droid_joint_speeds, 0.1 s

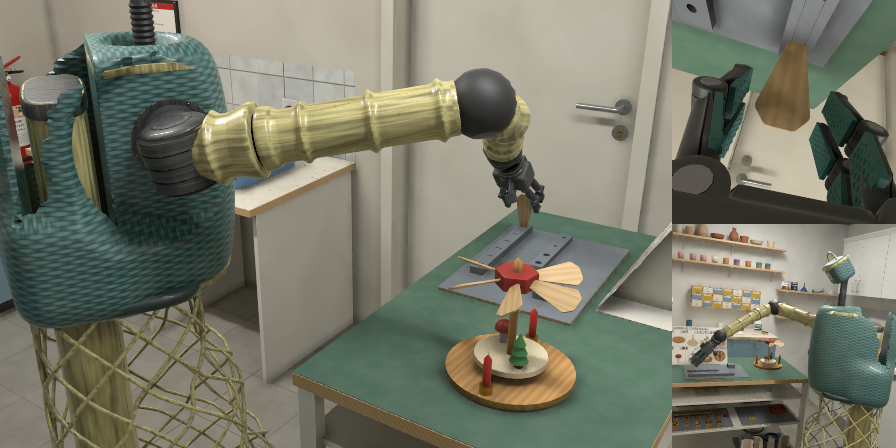R joints 103 27 57 91 70 28 46, 929 1 977, 55 38 -75, -58 82 0, 62. Torso joints 718. Base. Camera -107 -1533 1667, 31 87 -39, 94 -34 -2

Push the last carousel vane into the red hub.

[-0.05, -0.07, -0.01, -0.10, 0.05, -0.03, -0.05, 0.45, 0.000, 0.000, 0.000, 0.00]
